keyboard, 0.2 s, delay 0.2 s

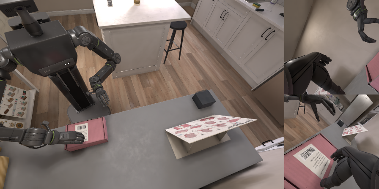R -325 749 180, 0 100 -1, 96 0 27, 65, tips 13 1 104, 18 79 106, 3 79 106, -11 78 102, -23 78 90. L -184 717 379, 55 47 -69, -13 87 48, 81, tips 13 10 103, 18 -89 104, 4 -89 105, -10 -90 102, -23 -87 86. Base. Camera 1689, 6 84 55, 100 -7 0

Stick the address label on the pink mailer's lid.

R> a41 r10 s6 j1 z16 index 0 1 -1 ring 0 2 0
